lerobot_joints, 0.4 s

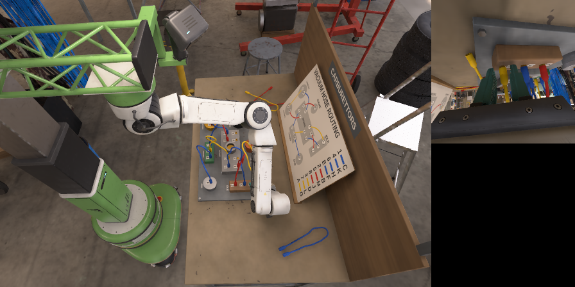R joints -14 77 132 94 92 93 -20, 703 -32 63, -28 67 -69, -92 -38 0, 26. Torso joints 562. Base. Camera 591 -495 1125, -5 55 -84, 100 0 -7
{"j1.pos": -13.6, "j2.pos": 76.9, "j3.pos": 132.3, "j4.pos": 94.4, "j5.pos": 92.5, "j6.pos": 93.5, "j7.pos": -19.7, "grip.pos": 28, "t1.pos": 562.0, "forward.pos": 0.0, "left.pos": 0.0, "turn_left.pos": 0.0}

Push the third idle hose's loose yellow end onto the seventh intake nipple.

{"j1.pos": -13.4, "j2.pos": 78.4, "j3.pos": 130.0, "j4.pos": 95.8, "j5.pos": 91.1, "j6.pos": 95.6, "j7.pos": -20.2, "grip.pos": 28, "t1.pos": 562.1, "forward.pos": 0.0, "left.pos": 0.0, "turn_left.pos": 0.0}
